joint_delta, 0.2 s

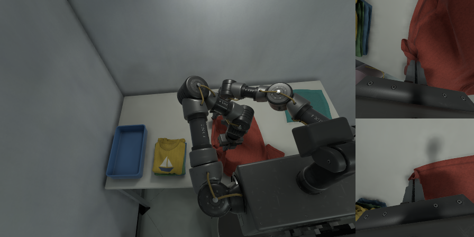R joints 89 -19 -118 41 -56 24 -19, 598 123 51, 2 24 -97, -3 -97 -24, 3. L joints 107 3 -117 130 -69 3 31, 358 125 104, 1 19 -98, -1 -98 -19, 2. Torso joints 701. Base. Camera -58 301 1074, 56 4 -83, -14 -98 -14

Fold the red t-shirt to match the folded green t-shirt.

R495568550585529457500498 L496454517477496520522498 B500500500
